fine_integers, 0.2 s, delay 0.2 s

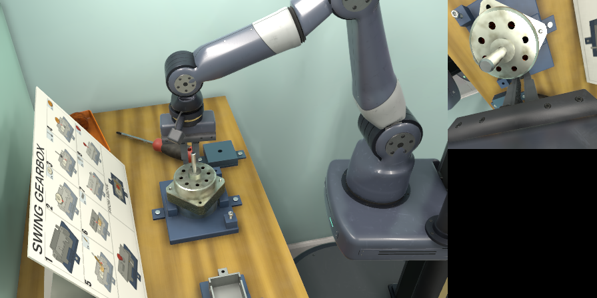R 502 66 84, -1 0 -100, 99 11 -1, 10. Base. Camera 417 885 791, 1 -77 -63, -100 0 -1
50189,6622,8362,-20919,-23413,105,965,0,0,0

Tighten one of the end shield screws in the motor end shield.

50172,6594,8421,-21726,-22679,116,2465,-9,12,1
